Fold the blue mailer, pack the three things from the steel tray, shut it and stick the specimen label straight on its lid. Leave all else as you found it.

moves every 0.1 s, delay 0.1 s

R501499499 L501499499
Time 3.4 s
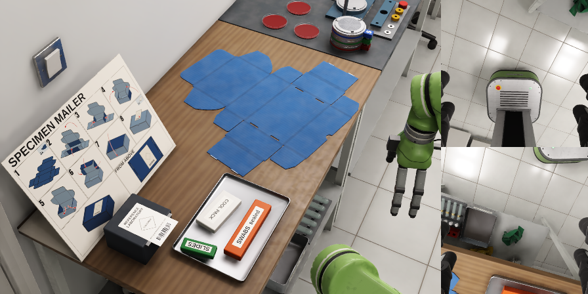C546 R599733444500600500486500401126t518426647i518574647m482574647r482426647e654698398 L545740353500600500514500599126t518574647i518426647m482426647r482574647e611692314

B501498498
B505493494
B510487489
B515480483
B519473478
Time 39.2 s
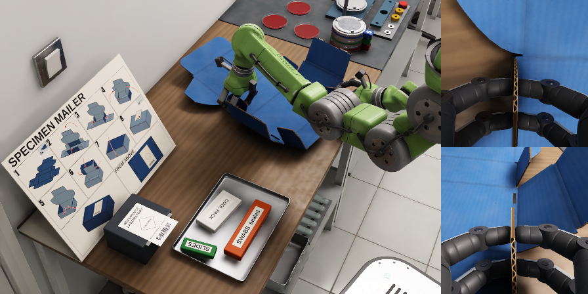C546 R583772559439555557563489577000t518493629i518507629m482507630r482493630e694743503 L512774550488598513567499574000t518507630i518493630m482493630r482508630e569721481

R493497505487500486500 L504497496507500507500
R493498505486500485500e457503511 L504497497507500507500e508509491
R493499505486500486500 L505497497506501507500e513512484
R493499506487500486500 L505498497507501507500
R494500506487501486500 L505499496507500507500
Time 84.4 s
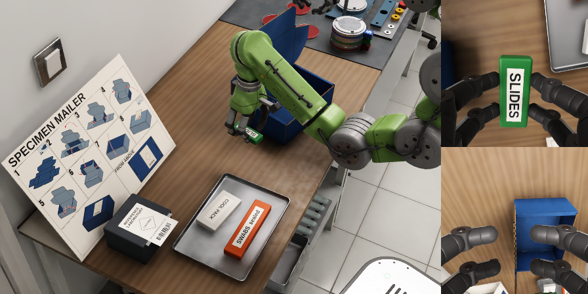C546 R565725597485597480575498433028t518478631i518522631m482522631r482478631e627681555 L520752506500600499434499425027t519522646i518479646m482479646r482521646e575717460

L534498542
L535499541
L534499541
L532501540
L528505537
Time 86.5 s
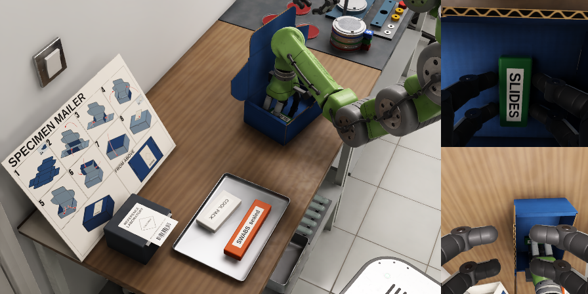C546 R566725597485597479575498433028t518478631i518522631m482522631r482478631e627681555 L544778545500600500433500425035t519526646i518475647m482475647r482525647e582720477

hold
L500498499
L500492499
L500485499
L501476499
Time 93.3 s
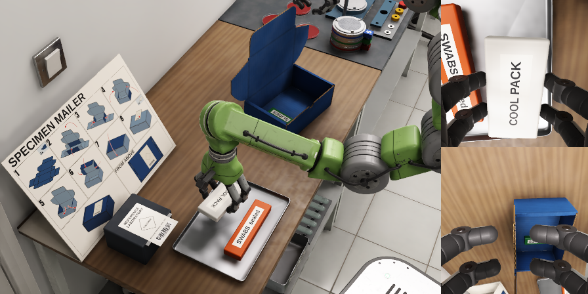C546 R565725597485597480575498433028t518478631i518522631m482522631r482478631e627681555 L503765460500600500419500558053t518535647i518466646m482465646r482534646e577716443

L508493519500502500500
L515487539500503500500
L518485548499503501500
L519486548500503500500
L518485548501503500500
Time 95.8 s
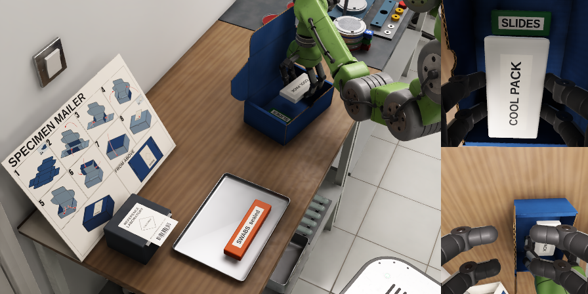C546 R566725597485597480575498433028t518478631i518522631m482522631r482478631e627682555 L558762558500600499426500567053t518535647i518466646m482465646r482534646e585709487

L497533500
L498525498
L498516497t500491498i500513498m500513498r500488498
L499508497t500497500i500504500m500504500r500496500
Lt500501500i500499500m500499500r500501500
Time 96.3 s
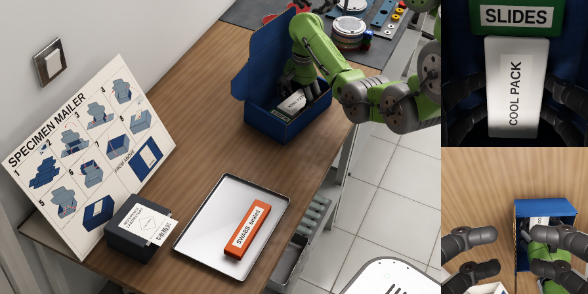C546 R566725597485597479575498433028t518478631i518522631m482522631r482478631e627682555 L557777559500600500425500567053t518535647i518466646m482465646r482534646e585712487

Lt500501500i500499500m500499500r500501500
Lt500502500i500499500m500499500r500502500
Lt500502500i500498500m500498500r500502500
Lt500505500i500495500m500495500r500505500
L500499499t500504500
Lm500497500
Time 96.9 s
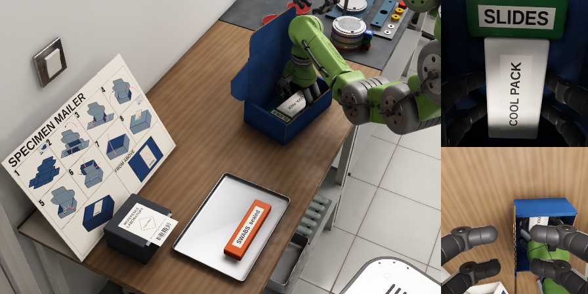C546 R566725597485597479575498433028t518478631i518522631m482522631r482478631e627681555 L557778559500600500425500567061t518539647i518462647m482462647r482538647e585712487

hold
L500498498
L500492498
L500485499
L501476499
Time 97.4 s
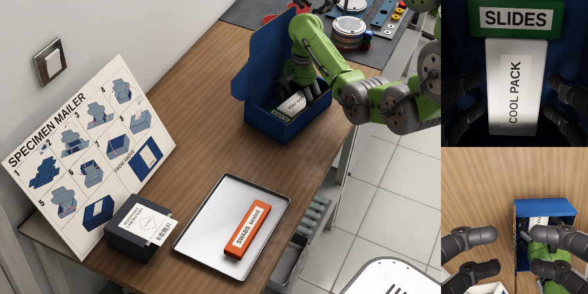C546 R566725597485597479575498433028t518478631i518522631m482522631r482478631e627681555 L557776559500600500425500567066t518541647i518459647m482459647r482541647e585712486

L501469498
L503465495
L503465490t500497500i500503500m500503500r500497500
L497467477t500498500
L489471465t500494499i500509499m500509499r500491499
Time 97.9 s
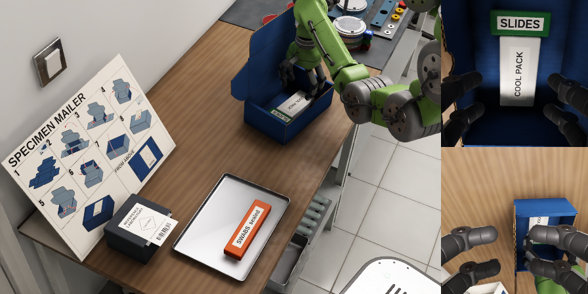C546 R566725597485597479575498433028t518478631i518522631m482522631r482478631e627681555 L558759556500600501425499567064t518540647i518460647m482460647r482540647e586710485

L478481457t500499500i500501500m500501500r500499500
L470492455t500494499i500507499m500507499r500493499
L467498455t500499500i500499500m500499500r500501500
L466499455
L466499455t500502501i500497501r500503501
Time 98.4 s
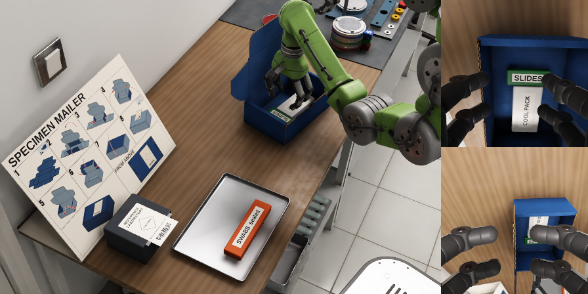C546 R566725597485597479575498433028t518478631i518522631m482522631r482478631e627681555 L543752532500600501425499567054t518535646i518465646m482465646r482535646e583712469

L468499455
L477501452499498500500
L485503448499496500500
L490504446499495500500
L493504446499494501500
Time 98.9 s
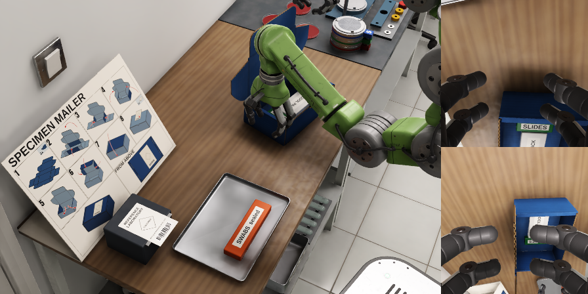C546 R565725597485597479575498433028t518478631i518522631m482522631r482478631e627681555 L531753508500600501423500564057t518537647i518463647m482464646r482537647e583714458

L494504445499494501500
L494505445499494500500
L494505446499494500500
L493505446499494500500
L493505446499494500500
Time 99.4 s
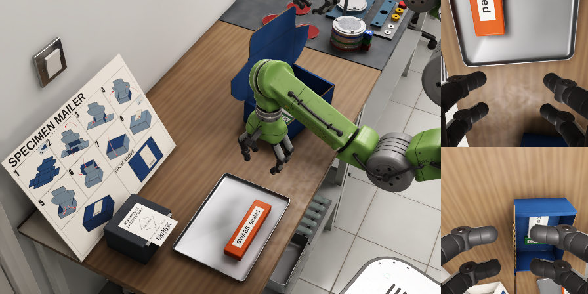C546 R566725597485597479575498433028t518478631i518522631m482522631r482478631e627681555 L528755479500600501416499555057t518537647i518463647m482464646r482537647e592716444

L493505446499494500500
Re499501501 L491507449499495500500e507496492
L488510455499496500500
L484514464
L482516473
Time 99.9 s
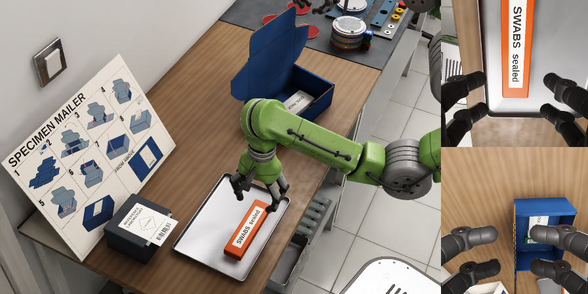C546 R566725597485597480575498433028t518478631i518522631m482522631r482478631e627682555 L523759453500600501412500547057t518537647i518463647m482464646r482537647e596716438

L487510485
hold
hold
L502499499
L501502499t500501500i500499500m500499501r500501500
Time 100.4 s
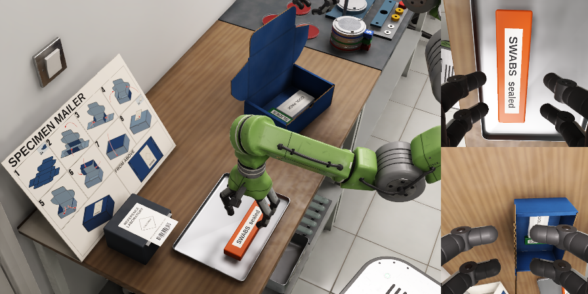C546 R565725597485597480575498433028t518478631i518522631m482522631r482478631e627682555 L518763448500600500412500547057t518537647i518464647m482464646r482537647e593717438

L501515498
L501528498t500499500i500501500m500501500r500499500
L501528498
L500521499
L501515499
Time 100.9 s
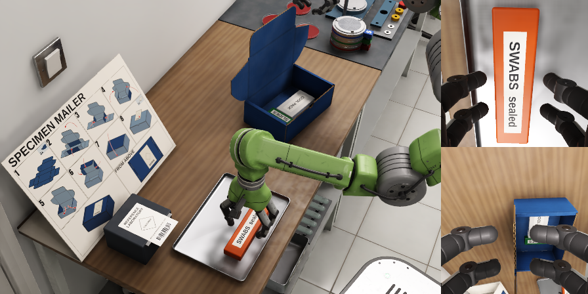C546 R565725597485597480575498433028t518478631i518522631m482522631r482478631e627682555 L518773447500600500412500547056t518536647i518464647m482464647r482536647e594720438

L502511499
L502505500
hold
hold
Lt500497500i500503500m500503500r500497500
Lt500494500i500505500m500505500r500495500
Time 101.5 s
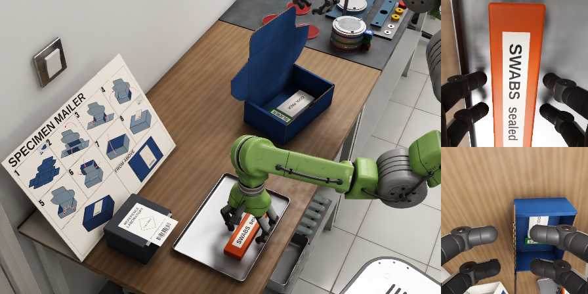C546 R566725597485597480575498433028t518478631i518522631m482522631r482478631e627682555 L518778447500600500412500547056t518536647i518464647m482464647r482536647e595722438

Li500505500m500505500r500495500
Lt500494500i500505500m500505500r500495500
Lt500494500i500506500m500505500r500495500
Lt500494500i500506500m500505500r500495500
Lt500499500i500501500m500500499r500494500
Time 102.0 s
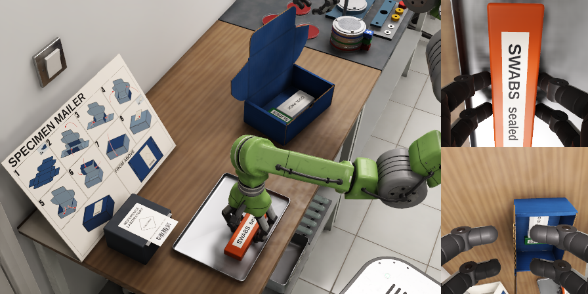C546 R566725597485597480575498433028t518478631i518522631m482522631r482478631e627682555 L518777447500600500412500547042t518528648i518470647m482470647r482529647e595722438

Lt500494498i500507498m500506498r500494498
Lt500490497i500514496m500513497r500488497
Lt500486496i500520494m500520495r500484495
Lt500487496m500519495r500484495
L500494499
L500487499m500517496
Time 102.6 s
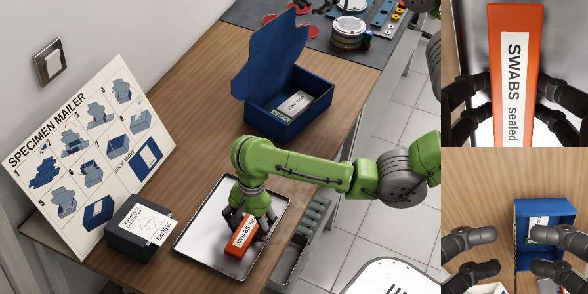C546 R565725597485597480575498433028t518478631i518522631m482522631r482478631e627682555 L518777447500600500412500547040t518527647i518471647m482472646r482527647e595722438

L501472499
L502462500
L501472500
L501489500
hold
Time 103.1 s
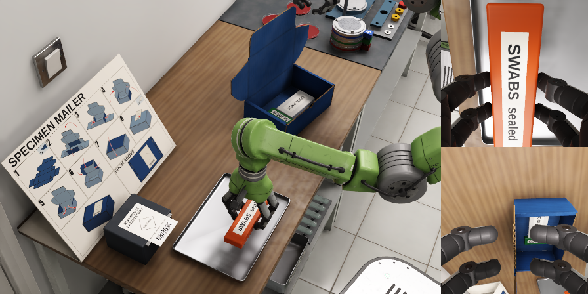C546 R566725597485597480575498433028t518478631i518522631m482522631r482478631e627682555 L518765447500600500412500547040t518527647i518471647m482471646r482527646e594718438

hold
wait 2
L501499499
hold
hold
L501495521500503500500
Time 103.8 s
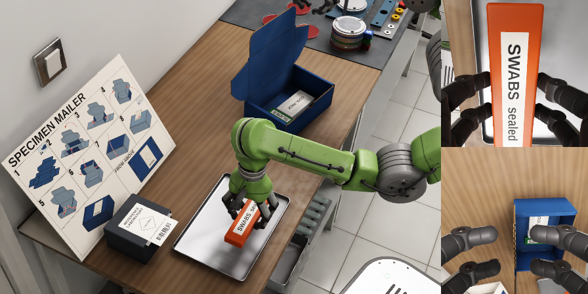C546 R566725597485597480575498433028t518478631i518522631m482522631r482478631e627682555 L518765447500600500412500547040t518527647i518471647m482471646r482527646e593718438

L501490544500506500500
L501487554500506500500
L500487554500506500500
L501487553501506500500
L501487553501507500500
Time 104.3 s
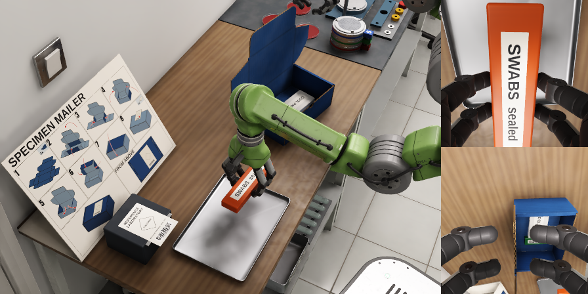C546 R565725597485597480575498433028t518478631i518522631m482522631r482478631e627682555 L518760471500600499417501556040t518527647i518471647m482471646r482527646e589716442

L501487553501507500500
L501487553501506500500
L502487552501506500500
L505488551501505500500
L517492547501503501500
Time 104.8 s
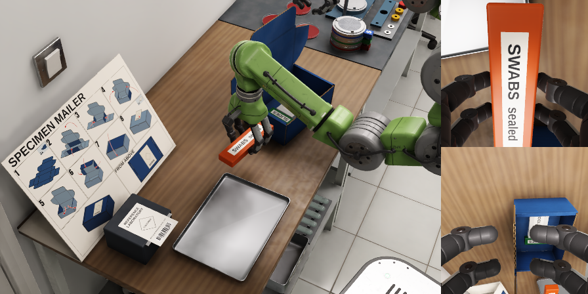C546 R565725597485597480575498433028t518478631i518522631m482522631r482478631e627682555 L518753499500600499424501565039t518527647i518471647m482471646r482527646e579711454

L530497543
L536499541
L536498540
L535498541
L535499541
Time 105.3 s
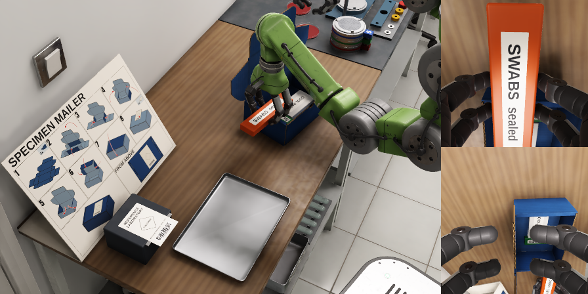C546 R566725597485597480575498433028t518478631i518522631m482522631r482478631e627682555 L534752523499600499425500566039t518527647i518471647m482471646r482527646e581711464

L534500541
L534501540
L529505538
L523511534
L512521524
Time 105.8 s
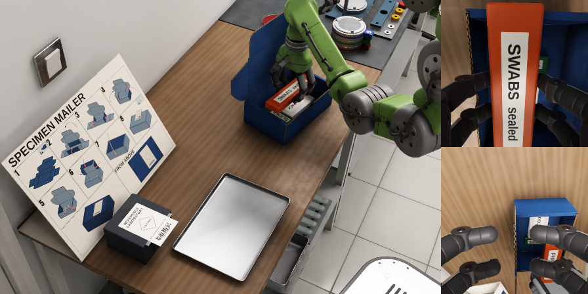C546 R566725597485597480575498433028t518478631i518522631m482522631r482478631e627682555 L551754546499600499425500567039t518527647i518471647m482471646r482527646e584709477

L502530515
L497535507
L495535502
L496528499
L498517498501500500500t500491498i500514497m500514497r500488497
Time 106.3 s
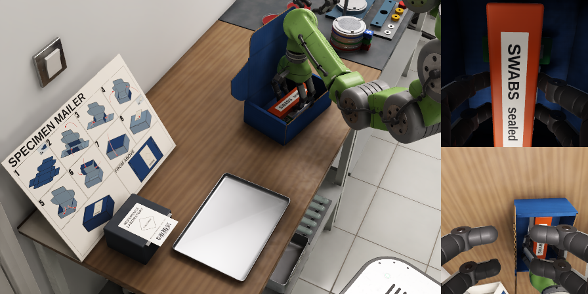C546 R566725597485597480575498433028t518478631i518522631m482522631r482478631e627682555 L552771553500600499425500567039t518527647i518471647m482471646r482527646e584712482

L499507498t500497499i500505499m500505499r500496499
L500502498t500501500i500499500m500499500r500501500
Lt500501500i500499500m500499500r500501500
Lt500501500i500498500m500498500r500501500
Lt500502500i500498500m500498500r500502500
Lt500506500i500495500m500495500r500506500
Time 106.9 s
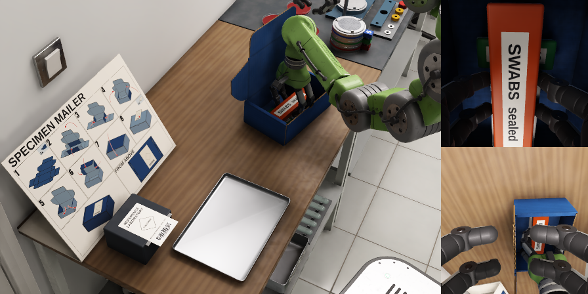C546 R566725597484597479575498433028t518478631i518522631m482522631r482478631e627682555 L552774552500600500425500567044t518529647i518469647m482469647r482529647e584713482

hold
Li500498500m500498500
Lm500499500r500501500
L500498499
L500492499
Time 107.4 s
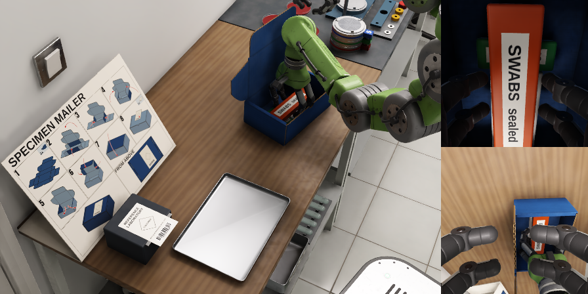C546 R566725597485597479575498433028t518478631i518522631m482522631r482478631e627682555 L551774552500600500425500567054t518535647i518465647m482465646r482535647e584713482

L500485499
L501480498
L502477497
L503475495
L503472492t500497500i500503500m500503500r500497500
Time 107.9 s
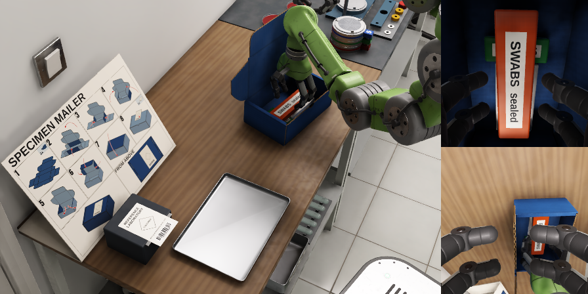C546 R566725597485597479575498433028t518478631i518522631m482522631r482478631e627682555 L552765552500600500425499567054t518535647i518465647m482465646r482535647e584711482

L497465487t500491500i500509500m500508500r500492500
L490457483t500488500i500512500m500512500r500488500
L486454480t500497499i500504499m500504499r500496499
L483455479500500498500t500493498i500510498m500510498r500490498
L476460478503500495500t500497500i500503500m500504500r500497500
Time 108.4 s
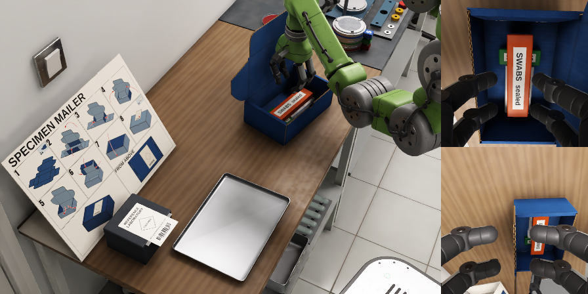C546 R566725597485597479575498433028t518478631i518522631m482522631r482478631e627682555 L548744544500600501425499567035t518526646i518475646m482474646r482525646e583706479

L468465476506500493500t500497500i500504500m500503500r500497500
L465468475508500491500t500493499i500509498m500508498r500491498
L464469475508500491500t500500501i500500501m500500501r500500501
L465471479507500492500t500502501i500497501
L467475485506500493500
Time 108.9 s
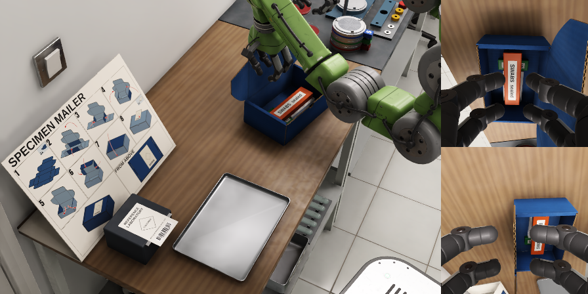C546 R566725597485597479575498433028t518478631i518522631m482522631r482478631e627682555 L531726533514598514425501567022t518520646i518481646m482481646r482519646e573695472

L470485499504500496500
L473494512
L475499518
L477500517
L486500510
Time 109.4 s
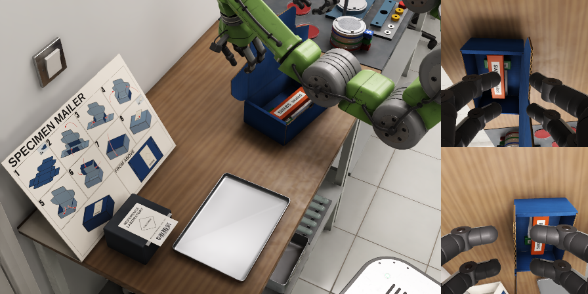C546 R565725597485597480575498433028t518478631i518522631m482522631r482478631e627682555 L514721537519596518426503567028t518522647i518478647m482479647r482522647e557686477

L496499503
hold
hold
hold
hold
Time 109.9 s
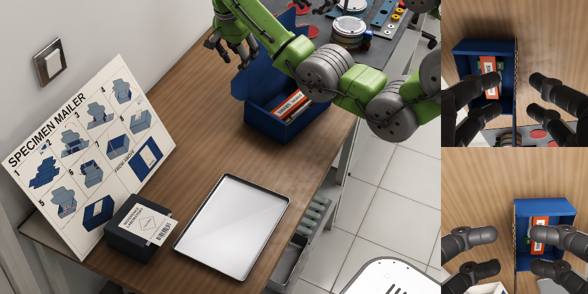C546 R566725597485597480575498433028t518478631i518522631m482522631r482478631e627682555 L513721538519597518426502567028t518522647i518478647m482479647r482522647e556686478

R491509488500500501500t500501500i500499500m500499500r500501500 L504512500t500499500i500501500m500501500r500498500
R483518477t500504500i500497500m500497500r500503500 L507522500500499501500t500494498i500508498m500508498r500492498e507514498
R486520479t500502499i500498499m500498499r500502499 L507522500t500497500i500502500m500503500r500497500
R493516487t500505498i500493497m500493497r500507497 L505514501t500496499i500505499m500505499r500495499
R497515493t500499500i500499500m500499500r500502500 L504512501t500492497i500511496m500511496r500488496
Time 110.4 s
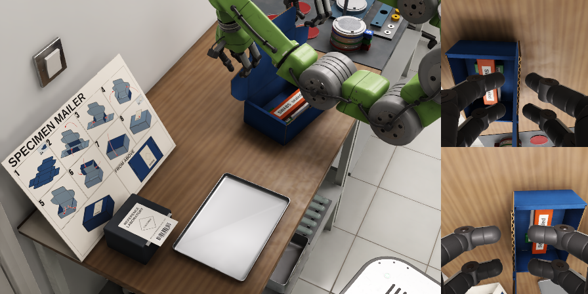C546 R560732590484597480575498434023t518481630i518519630m482520630r482480630e626687552 L515729538518597518425501566020t518518646i518482646m482483646r482517646e559690477

R498514495500500501500t500502499i500495498m500495498r500505498 L504511501t500499500i500502500m500502500r500498500
R500508498t500500501i500500502m500500502r500500502 L503507501t500496499i500506498m500507498r500493498
R501502499t500504501i500497501m500497501r500504501 Lt500491497i500513495m500513495r500487495
Rt500504501i500497502m500497502 Lt500485494i500520491m500520491r500480491
Rt500504500i500496500m500496500r500505500 Li500515493m500516492
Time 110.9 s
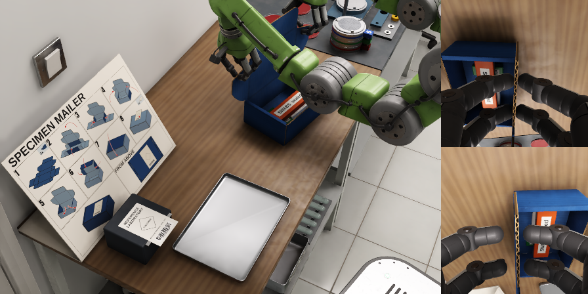C546 R559737589483596479575499434015t518484631i518515630m482516630r482485630e626691550 L516733539518597518425501566000t518509643i518494642m482493643r482507644e560693477

Rt500504500i500495500m500495500r500505500 Lt500492496
Rt500504500i500495500m500495500r500505500
Rt500504500i500495500m500495500r500505500
Rt500504500i500495500m500495500r500505500
Rt500504500i500495500m500498500r500502500
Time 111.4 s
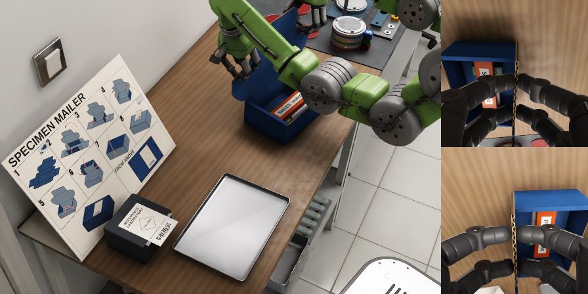C546 R559736589483596480575499433002t519490631i518508631m482509631r482492631e626691550 L515733539518597518425501566000t518508643i518494642m482493643r482507644e560693477

R502500499500502500500t500500499i500499499m500498499 L501499498500498500500
R504500496501513500500t500503497i500493495m500492495r500507495 L504499496501487500500
R506500493501524500500t500507494i500488491m500487491r500513491 L508499494501475501500
R507499491501530501500t500509494i500486491m500485490r500515490 L511499493501470501500
R507499490501532501500 L513499494501469501500t500491496i500511495
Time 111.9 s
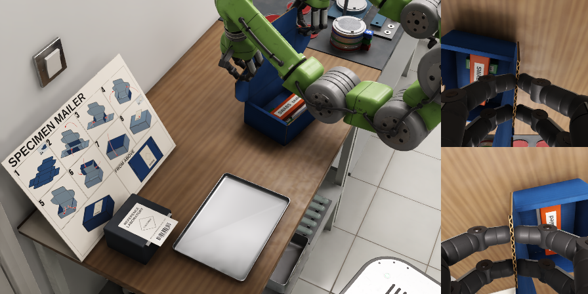C546 R560737587478597487552500414000t519492630i518506630m482508630r482493630e630697545 L518733538510597524409500540000t518509644i518495642m482493643r482507644e565700473

R506499490501531502500 L513499495501469501500
R505500490501531503500 L513500496502469501500
R504501489501531503500 L513501497503469501500
R504501488501532504500 L514501498504468502500
R503501487501532505500 L515501498505468502500
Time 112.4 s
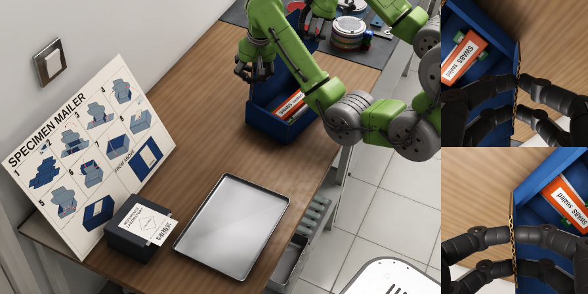C546 R563737582470595505496504400000t519492630i518506630m482508630r482493630e638708535 L524733536491595529402496483000t518509644i518495642m482493643r482507644e575711468

R503501487501531506500 L515502498506469502500
R502502487501531507500 L515502499506469502500
R501502487501531507500 L514503500507469502500
R501503487501531508500 L514503501508469502500
R501504488502529510500 L514504501510471502500
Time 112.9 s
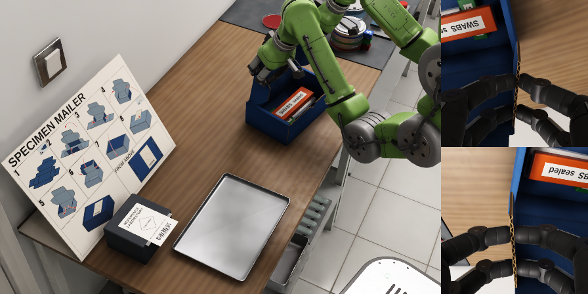C546 R564738576467591526441501419000t519492630i518506630m482507630r482493630e644716525 L530734536470591529427498431000t518509644i518495642m482493643r482507644e586719464

R505506488505518512500 L514508496511482506500
R510509488509506513500 L515510490512494511500
R513511488512501514500 L515513487513499514500
R513513488513500514500 L514515487513501514500
R511514489513500514500 L513517488513501514500
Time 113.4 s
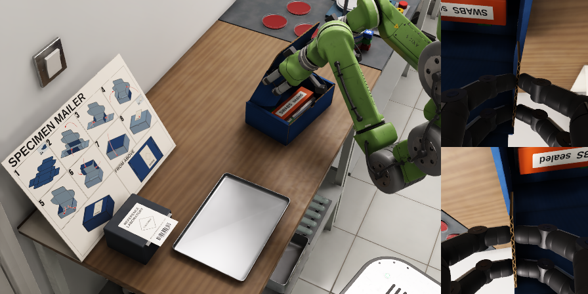C546 R568742571454577543429497430000t519492630i518506630m482507630r482493630e657724516 L536738532451578540439502421000t518509644i518495642m482493643r482507644e597727451

R510515490513500515500 L512518489513500515500
R510516491513500515500 L511519490513500515500
R509517492514500514500 L510520491514500515500
R508518493514500514500 L509522491514500515500
R507518494513500515500 L508523492513501515500
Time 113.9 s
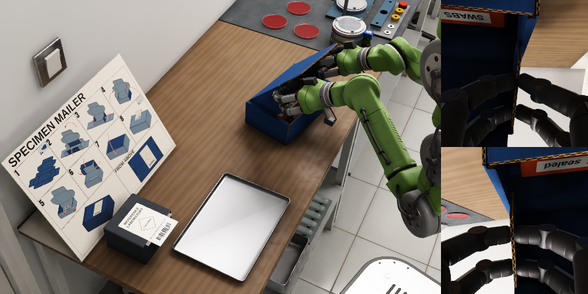C546 R572749567437550559430495429000t519492630i518506630m482507630r482493630e682729506 L542747527433550555439505421000t518509644i518495642m482493643r482506644e609730424

R506519495513500515500 L506523493513501515500
R504518495512500514500t500506496i500490494m500489493r500512492 L506522495512501514500t500493497i500508497m500513494r500489494
R502512496507500509500t500502499i500496498m500496498r500504498 L505516497508501509500t500498499i500503499m500505498r500496498
Rt500499500i500501500m500501500r500499500 Lt500501500i500499500m500499500r500501500
R499499500501500501500t500499500m500502500 L500502500m500499500
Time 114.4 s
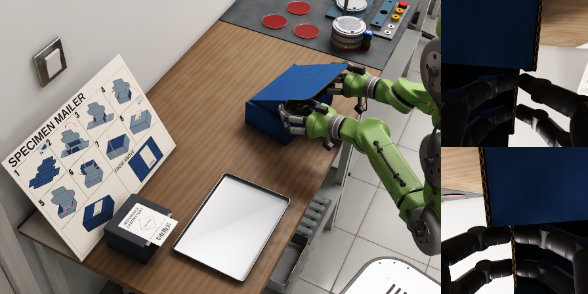C546 R575756565428525565431493427000t519491630i518506630m482507630r482492631e692729504 L545755525426524563437506423000t518510644i518495643m482493644r482508644e611729412

R499499500t500498500i500502500m500502500r500499500
Rt500498500i500503500m500503500r500498500 Li500501500
Rt500494500i500507500m500506500r500494499
Rt500494500r500494499 Lr500497500
Rt500495500 Lt500498499m500501500r500497499
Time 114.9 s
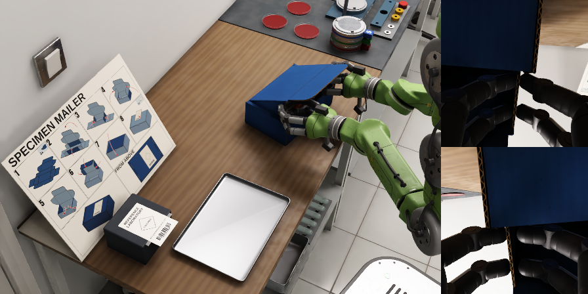C546 R574756565428524565432494427013t519484630i518513630m482513630r482486630e692729504 L544755525426524563437506423001t518511644i518494643m482491644r482508644e611729412

Rt500498500r500498500
R502499499i500503500m500503500r500498500 L501500500t500500499i500498500m500498500r500500499
R506496495498500498500t500496500i500507500m500507500r500495500 L506496496499500498500t500506501i500490501m500492501r500508500
R511491490497500496500t500497500 L510491490497499497500i500491502r500508501
R519485481499499494500 L511485482495496495500t500511502i500488503m500490502r500513502
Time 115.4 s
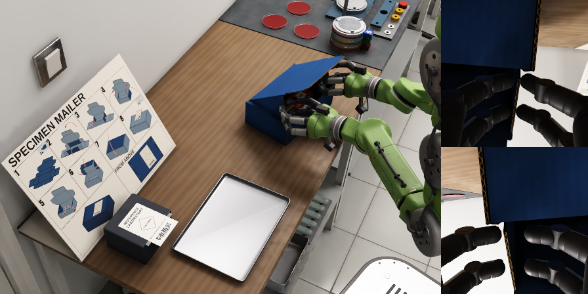C546 R576755563429527565431494428024t519480630i518519630m482520630r482481630e695728504 L546754523426527562437506422012t518515645i518487644m482485645r482513644e611728410

R525481474501496492500 L508483474494493492500t500514502i500485503m500487502r500515502
R521481472507490485500 L494486471492492489500t500517501i500482501m500483501r500518501
R513483474513485479500 L479490470490492487500t500518501i500480501m500481501r500519501
R509484476516482476500 L471493472490493487500t500518500i500480500m500480500r500519500
R507485478516482475500 L471494477489496488500t500513500i500484500m500484500r500515500
